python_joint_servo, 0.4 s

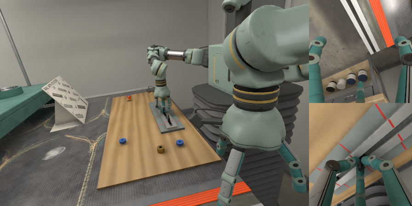R joints 102 43 -108 134 -117 92 46, 357 -176 50, 0 0 -100, -96 -27 0, 6, tips 0 -11 146, 9 5 146, -11 5 146. L joints -3 112 7 115 -100 101 -96, 345 464 175, 0 0 -100, 0 -100 0, 142, tips 0 82 147, 71 -41 147, -71 -41 147. Torso joints 323. Base. Camera 530 668 436, -14 -92 -36, -98 19 -12
right.servo_j([1.788, 0.759, -1.884, 2.342, -2.050, 1.610, 0.806])
right.gripper.move(0.006)
right.move_thumb(0.000, -0.011, 0.146)
right.move_index(0.009, 0.005, 0.146)
right.move_middle(-0.011, 0.005, 0.146)
left.servo_j([-0.058, 1.949, 0.114, 2.001, -1.753, 1.756, -1.670])
left.gripper.move(0.142)
left.move_thumb(0.000, 0.082, 0.147)
left.move_index(0.071, -0.041, 0.147)
left.move_middle(-0.071, -0.041, 0.147)
torso.move(0.323)
base.move(0.000, 0.000, 0.000)

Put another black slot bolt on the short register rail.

right.servo_j([1.781, 0.732, -1.870, 2.335, -2.046, 1.610, 0.827])
right.gripper.move(0.008)
right.move_thumb(0.000, -0.013, 0.146)
right.move_index(0.011, 0.006, 0.146)
right.move_middle(-0.012, 0.006, 0.146)
